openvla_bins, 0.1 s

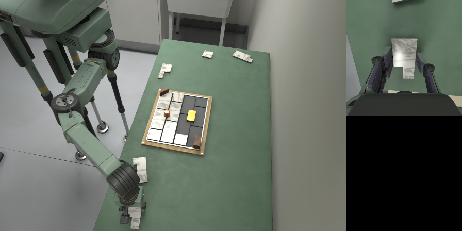R -136 321 905, 0 59 80, 100 6 -4, 49. Base. Camera 942, 0 -59 -80

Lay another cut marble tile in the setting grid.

128 124 123 128 128 128 88 128 128 128
